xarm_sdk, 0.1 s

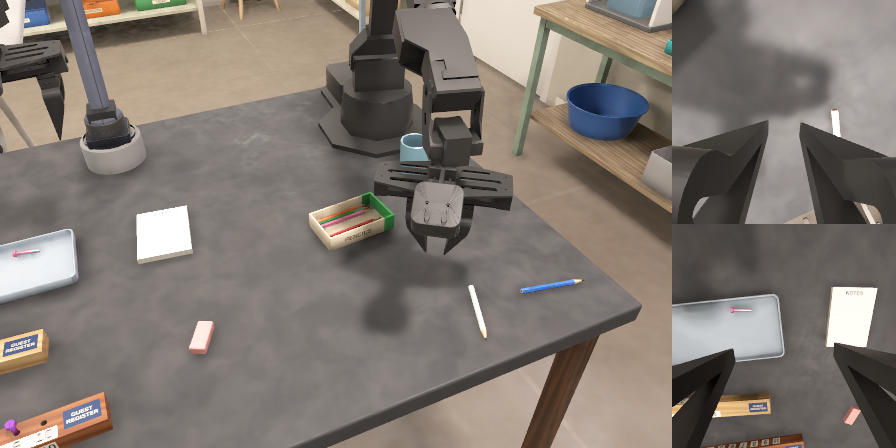R 235 -62 184, -3 4 -100, -3 100 4, 66. L 466 381 66, 1 0 -100, 54 84 1, 21. Camera 904 111 513, -74 24 -63, 32 95 -2
right.set_servo_cartesian([234.6, -62.3, 184.3, 177.8, -1.4, -178.3])
right.set_gripper_position(850)
left.set_servo_cartesian([465.9, 380.7, 65.7, 179.4, 0.6, 147.2])
left.set_gripper_position(270)

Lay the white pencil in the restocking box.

right.set_servo_cartesian([234.6, -62.2, 184.1, 177.9, -1.5, -178.3])
left.set_servo_cartesian([502.1, 400.8, 61.0, 179.5, 0.4, 157.7])
left.set_gripper_position(267)
